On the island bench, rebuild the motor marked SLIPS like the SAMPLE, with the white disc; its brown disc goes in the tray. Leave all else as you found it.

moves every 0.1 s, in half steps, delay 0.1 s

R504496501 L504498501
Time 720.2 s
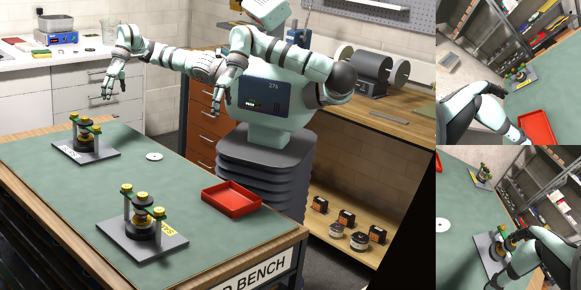C523 R419641681500600500459500409080t513490603i520589604m505590605e435625770 L507621605500600500541500591081t513510603i518411604m503410605e587593603

hold
Ri501500500
Rm501500500
Ri502500500m502500500
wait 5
B500500494
B500500480
B500499463
B501499450
L501496504 B501499442
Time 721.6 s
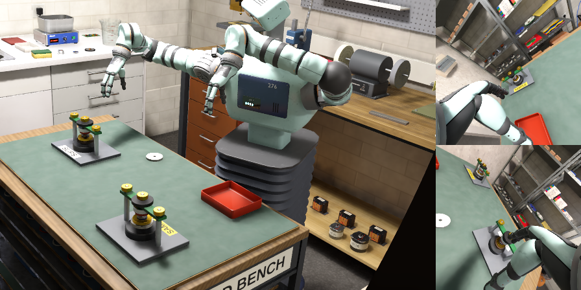C523 R418641689500600500454500411080t513490603i520589604m505590605e439625777 L501621608500600500546500589081t513510603i518411604m503410605e580593602

B500498440
B500498446
R504496501 B500499459
B500500476
hold
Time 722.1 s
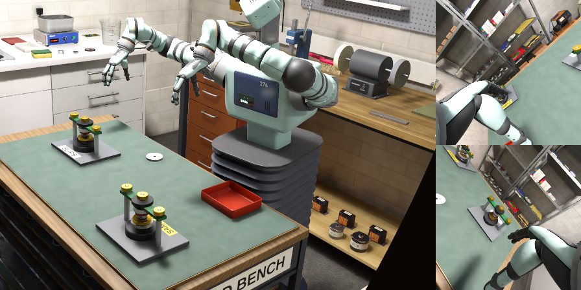C523 R415642718500600500437500423080t513490603i520589604m505590605e454625800 L480621622500600500563500577081t513510603i518411604m503410605e557593599

hold
hold
hold
hold
hold
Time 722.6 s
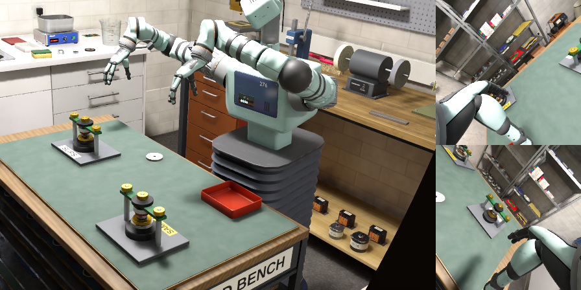C523 R415641720500600500436500424080t513490603i520589604m505590605e455625801 L479621622500600500564500577081t513510603i518411604m503410605e555593599

hold
hold
hold
Re492520493
Re482544484 Le498500501
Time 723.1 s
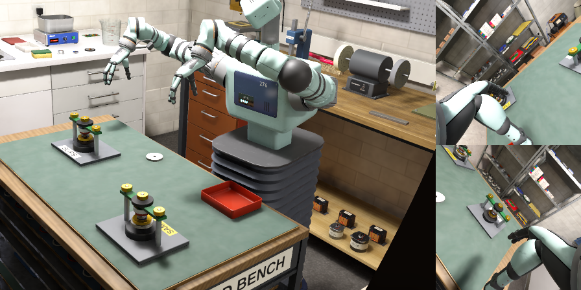C523 R415641720500600500436500424080t513490603i520589604m505590605e455625801 L479621623500600500564500577081t513510603i518411604m503410605e555593599

Re478554477
Re477554472
Re476556468
Re477556466
Re478554462
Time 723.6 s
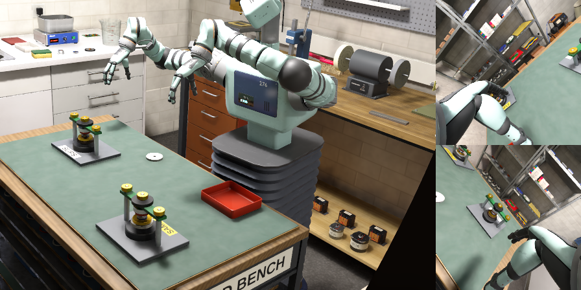C523 R415642720500600500436500424080t513490603i520589604m505590605e448642793 L479621623500600500564500577081t513510603i518411604m503410605e555593599

Re479550458
R501496496500504500500t500503501i500494501m500496500e481536461 L509496498
R498496480500520500500t500509501i500488501m500491500e479504473 L524498490
R495496463500532500500t500511501i500486501m500488500 L540498477
R490496449502536501500t500512500i500488500m500488500 L562496462
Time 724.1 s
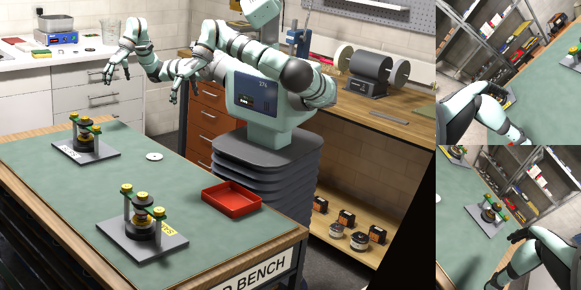C523 R414642717501600500428500430074t513495605i520580606m505584605e442646785 L482621621500600500564500577081t513510603i518411604m503410605e560593597

R490496443500536500500t500511500i500489500m500488500 L574496456
R489494440499536502500t500511500i500490500m500488500e472428477 L578498455e575518473
R488496442499536502500t500506500i500496500m500490500e473416471 L578498455
R486498442498536501500t500505500i500496500m500495500e477402464 L577498454
R486498443498538501500t500504500m500497500e475418451 L576498456
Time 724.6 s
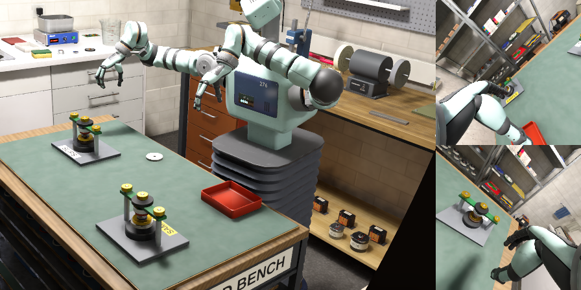C523 R410642702501600501410501456045t513509605i520566606m505567605e436629780 L500621610500600500564500576081t513510603i518411604m503410605e577596590

R485496445498538501500t500504500e466460431 L578498457
R486494443498538501500t500501500i500498500m500498500e460496417 L577496454
R488496442498536499500t500508499i500495499m500495499e463506409 L577498454
R488496442499536502500t500501500i500501500m501500500e469506409 L577498454
R488496442499536502500t500501500i500501500m500501500e477492410 L577496454
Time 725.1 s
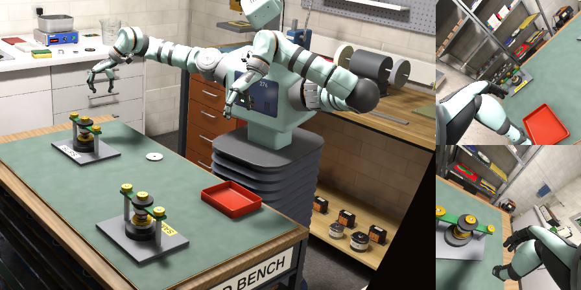C523 R406642687501600500400501490036t513514605i520563605m505563605e428618761 L520621597500600500564500576081t513510603i518411604m503410605e602601589

R488496442499536502500e486472414 L578496457
R488494442499536502500t500499500i500501500e493462419 L578496457
R488496444499536502500e500458418 L576498456
R488504444498538501500e505462422 L576498456
R487512448498538501500e509468421 L576498456
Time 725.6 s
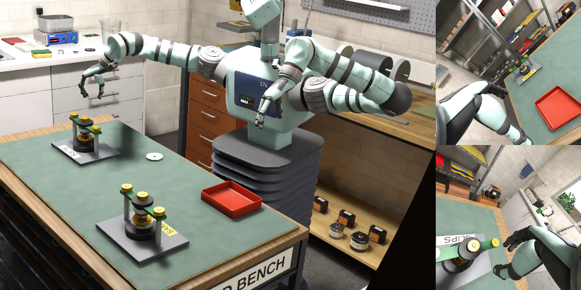C523 R402642670500600501403500525036t513515604i520564605m505564605e424610738 L541621584500600500564500576081t513510603i518411604m503410605e627603598

R490528457499536502500e512476426 L575496458
R493540469500536500500e514484441 L575496458
R496542484498536499500e516474448 L576496456e523476542
R499534496498532501500e520462460 L573496457e528478552
R500516500e513474477 L575498458
